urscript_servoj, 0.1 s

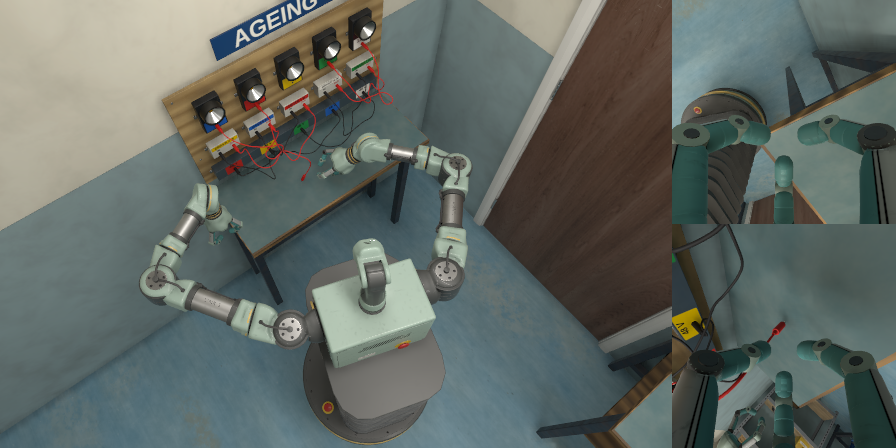R joints 87 35 -88 92 105 -53 -121, 617 -38 895, 33 61 -72, -90 -2 -43, 30, tips 0 -23 146, 20 12 147, -20 11 147. L joints 105 58 -102 101 -117 108 26, 485 350 899, 1 0 -100, 95 32 1, 29, tips 0 22 132, 19 -11 133, -20 -12 132. Torso joints 263. Base. Camera -294 160 2298, 44 -11 -89, -31 -95 -3
servoj([1.5122, 0.6045, -1.5425, 1.6000, 1.8373, -0.9326, -2.1041]) # right
rq_move(202) # right
set_thumb([0.000, -0.023, 0.146]) # right
set_index([0.020, 0.012, 0.147]) # right
set_middle([-0.020, 0.011, 0.147]) # right
servoj([1.8330, 1.0188, -1.7825, 1.7635, -2.0446, 1.8816, 0.4493]) # left
rq_move(203) # left
set_thumb([0.000, 0.022, 0.132]) # left
set_index([0.019, -0.011, 0.133]) # left
set_middle([-0.020, -0.012, 0.132]) # left
set_torso([0.263])
set_base([0.000, 0.000, 0.0000])

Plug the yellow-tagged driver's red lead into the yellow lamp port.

servoj([1.5180, 0.5070, -1.5571, 1.4559, 1.9497, -1.0033, -2.0903]) # right
set_middle([-0.020, 0.011, 0.146]) # right
servoj([1.8335, 1.0196, -1.7821, 1.7651, -2.0443, 1.8818, 0.4500]) # left
set_thumb([0.000, 0.022, 0.133]) # left
set_base([0.000, 0.000, 0.0002])
